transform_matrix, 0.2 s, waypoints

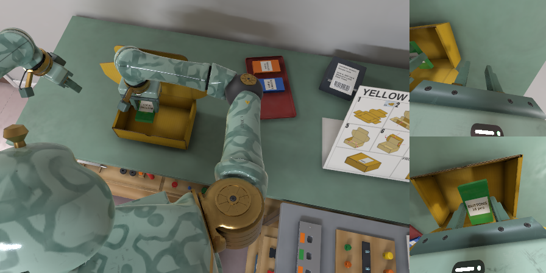R 497 -131 115, -2 1 -100, 44 90 0, 54. L 604 66 171, 6 -24 -97, 75 66 -11, 35. Base. Camera 15 -166 903, 38 -13 -92, -31 -95 0
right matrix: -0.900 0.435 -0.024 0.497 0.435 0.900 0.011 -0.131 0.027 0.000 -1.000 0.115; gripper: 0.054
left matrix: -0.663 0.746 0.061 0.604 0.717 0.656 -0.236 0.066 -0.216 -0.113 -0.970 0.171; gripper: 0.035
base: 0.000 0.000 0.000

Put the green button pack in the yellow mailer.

right matrix: -0.868 0.497 -0.014 0.509 0.497 0.868 0.020 -0.113 0.022 0.010 -1.000 0.115; gripper: 0.041
left matrix: -0.663 0.746 0.061 0.604 0.717 0.656 -0.236 0.065 -0.216 -0.113 -0.970 0.172
